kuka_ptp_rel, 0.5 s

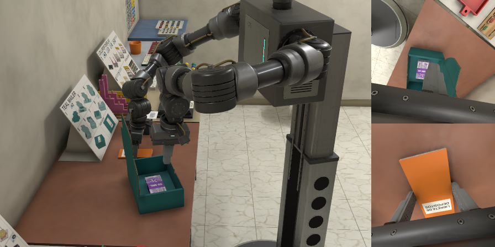R joints 56 35 -87 76 -60 -28 136, 528 -303 15, 13 -3 -99, 23 97 0, 70. L joints 94 33 -105 118 -69 -8 86, 477 179 256, 11 -13 -98, 99 5 11, 0. Torso joints 869. Camera 680 1389 1006, -19 -87 -45, -98 22 -1

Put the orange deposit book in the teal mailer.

R: PTP_REL {A1 2.26, A2 1.33, A3 -0.31, A4 5.07, A5 -3.52, A6 -0.36, A7 4.13}
R: GRIP(60.1)
L: PTP_REL {A1 -0.11, A2 0.09, A3 -0.05, A4 0.07, A5 0.08, A6 -0.16, A7 -0.06}
L: GRIP(0.1)
SET_torso({t1 1.0})
